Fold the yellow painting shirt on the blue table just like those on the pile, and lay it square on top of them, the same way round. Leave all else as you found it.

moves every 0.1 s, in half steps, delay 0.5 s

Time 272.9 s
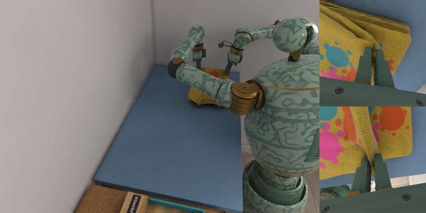C539 R588676538476597502521503598008e670626556 L552676546514599494522503598007e516635483

R507518521492500501500 L506518523491500503500
R507518521491502503500 L509518522492500501500
R507518521491500503500 L507518521491500503500
R505516519491500503500 L505516519493500503500
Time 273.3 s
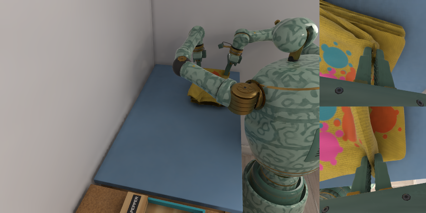C539 R589680543474597496521510597008e674631557 L553681551513598487521510597007e522636489

R504512515494500501500 L504512515496500501500
R503506509 L503508509498500502500
R501506504498500500500 L503504507498500502500
hold
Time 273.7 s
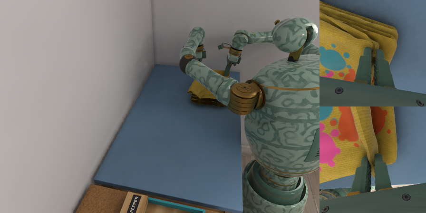C539 R590684548473596490521516596008e677635558 L554685556512597480521517596007e531637496

R502502502
hold
hold
hold
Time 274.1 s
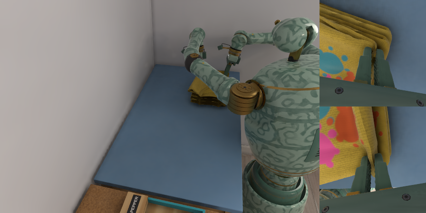C539 R591686551472595486521520596008e679638558 L555688559511597477521521596007e537638500

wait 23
R500502502500500500514 L500500500500500500516
R501502508 L501498506
R502500514502502500524 L502496512502500500520
R503494517 L503494517
R505492517502500498516 L505492517502500500516
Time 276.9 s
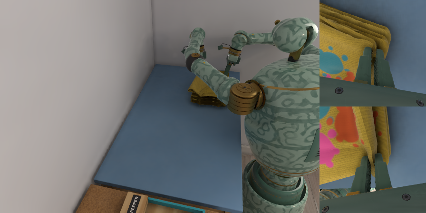C539 R591687551472595485521521595008e679638558 L555688560511597476521521596007e539638501

R505494519502500498500 L505492517502500498500
R504494515504500499500 L506492515504500501500
R503490509506500499500 L503492509507502505500
R504486503506500499500 L502488502509502508500
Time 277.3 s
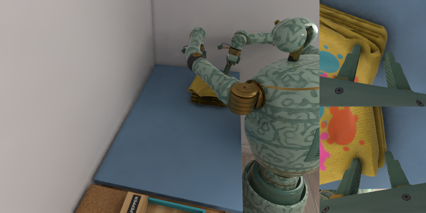C539 R591687554472595485521521595038e679639559 L555688562511597477521521596038e540638502

R502478498509500497500 L498478500511502506500
R502470498512500498500 L498468500514500500500
R503460496519500497500 L498458498517500497500
R503452494521500495508 L497450495519500495508
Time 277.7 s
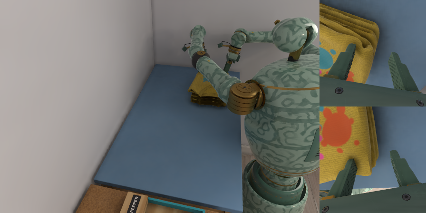C539 R592686558473595487521519596054e679637558 L556686565510597479521519596054e546638505

R502446486521500495500 L492446489521500493500
R502446478521500495508 L489448480521500493512
R501446470521500495500e486456488 L487448469521500495500
R502448464521500495508 L486448463519500495508
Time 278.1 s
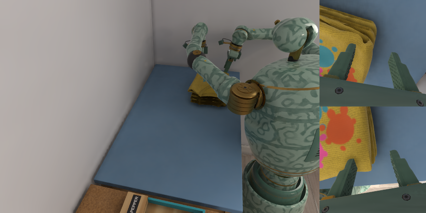C539 R593680558474596495522511597054e679633558 L556681566508599488521510597054e541635502

R500450460519500495500 L484448463517500495500
R499452459517500495508 L486450463517500495508
R499452459515500494500 L486454463515500496500
R499454459515500496508 L484456461515500496508
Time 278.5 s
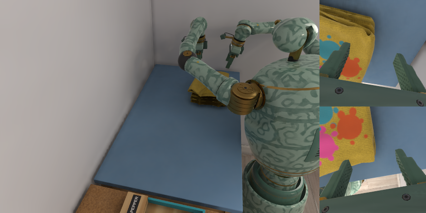C539 R593669555477597511522494597070e678623556 L554669563512599504521493598070e529632494

R499456457514500498500 L484456459513500496500
R499458457512500498508 L486458461511500496508
R498466463511500496500 L487466466511502498500
R499474471509500497508 L488476472508502499508
